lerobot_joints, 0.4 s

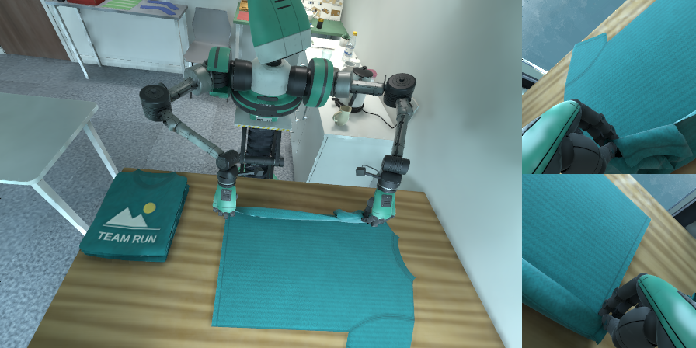R joints 98 41 -98 100 -111 72 -116, 527 -112 65, -28 -1 -96, 96 0 -28, 0, tips 16 51 120, 23 58 126, 4 55 125, -12 51 122, -28 53 109. L joints -43 117 40 93 95 -53 25, 552 376 123, -22 0 -97, -97 -1 22, 0, tips 15 -48 120, 23 -58 126, 5 -55 124, -12 -51 122, -28 -53 109. Torso joints 223. Base. Camera 992 -67 829, -64 6 -76, -2 99 10
{"right_j1.pos": 98.0, "right_j2.pos": 41.0, "right_j3.pos": -98.5, "right_j4.pos": 100.5, "right_j5.pos": -111.1, "right_j6.pos": 71.9, "right_j7.pos": -115.9, "right_grip.pos": 0, "right_thumb_x.pos": 16.0, "right_thumb_y.pos": 51.2, "right_thumb_z.pos": 119.6, "right_index_x.pos": 22.8, "right_index_y.pos": 57.8, "right_index_z.pos": 125.8, "right_middle_x.pos": 4.1, "right_middle_y.pos": 54.9, "right_middle_z.pos": 124.8, "right_ring_x.pos": -12.2, "right_ring_y.pos": 50.6, "right_ring_z.pos": 121.7, "right_little_x.pos": -28.0, "right_little_y.pos": 52.5, "right_little_z.pos": 109.3, "left_j1.pos": -43.1, "left_j2.pos": 116.8, "left_j3.pos": 40.0, "left_j4.pos": 92.8, "left_j5.pos": 95.5, "left_j6.pos": -52.7, "left_j7.pos": 25.2, "left_grip.pos": 0, "left_thumb_x.pos": 15.4, "left_thumb_y.pos": -48.5, "left_thumb_z.pos": 120.1, "left_index_x.pos": 22.9, "left_index_y.pos": -57.9, "left_index_z.pos": 125.5, "left_middle_x.pos": 4.9, "left_middle_y.pos": -55.3, "left_middle_z.pos": 124.3, "left_ring_x.pos": -12.2, "left_ring_y.pos": -51.1, "left_ring_z.pos": 121.7, "left_little_x.pos": -28.0, "left_little_y.pos": -52.6, "left_little_z.pos": 109.4, "t1.pos": 223.0, "forward.pos": 0.0, "left.pos": 0.0, "turn_left.pos": 0.0}

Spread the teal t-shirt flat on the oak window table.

{"right_j1.pos": 96.7, "right_j2.pos": 37.9, "right_j3.pos": -98.0, "right_j4.pos": 93.3, "right_j5.pos": -107.4, "right_j6.pos": 71.7, "right_j7.pos": -120.8, "right_grip.pos": 0, "right_thumb_x.pos": 21.7, "right_thumb_y.pos": 81.6, "right_thumb_z.pos": 98.0, "right_index_x.pos": 19.4, "right_index_y.pos": 31.8, "right_index_z.pos": 112.9, "right_middle_x.pos": 4.9, "right_middle_y.pos": 42.7, "right_middle_z.pos": 118.4, "right_ring_x.pos": -12.2, "right_ring_y.pos": 50.5, "right_ring_z.pos": 121.7, "right_little_x.pos": -28.0, "right_little_y.pos": 52.5, "right_little_z.pos": 109.3, "left_j1.pos": -53.1, "left_j2.pos": 126.4, "left_j3.pos": 43.2, "left_j4.pos": 78.8, "left_j5.pos": 104.2, "left_j6.pos": -50.6, "left_j7.pos": 18.6, "left_grip.pos": 0, "left_thumb_x.pos": 21.2, "left_thumb_y.pos": -81.1, "left_thumb_z.pos": 97.8, "left_index_x.pos": 18.9, "left_index_y.pos": -31.0, "left_index_z.pos": 112.2, "left_middle_x.pos": 5.0, "left_middle_y.pos": -43.2, "left_middle_z.pos": 118.1, "left_ring_x.pos": -12.2, "left_ring_y.pos": -51.1, "left_ring_z.pos": 121.7, "left_little_x.pos": -27.9, "left_little_y.pos": -52.6, "left_little_z.pos": 109.4, "t1.pos": 222.9, "forward.pos": 0.1, "left.pos": 0.0, "turn_left.pos": 0.0}
